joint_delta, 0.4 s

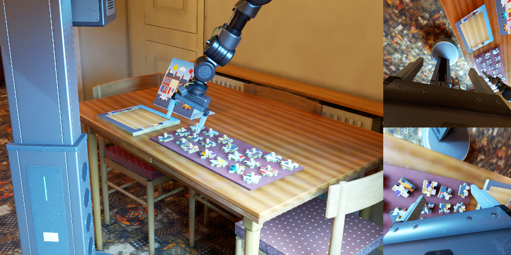R joints 28 83 -114 121 1 -18 113, 125 -398 884, 8 34 -94, 33 88 34, 110. L joints 122 2 -94 132 -66 22 -137, 316 27 1257, 0 0 -100, 0 -100 0, 110. Torso joints 930. Base. Camera -1392 -494 1420, 94 4 -34, 5 -100 1

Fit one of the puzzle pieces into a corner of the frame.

R405549449491631443416500 B500500500
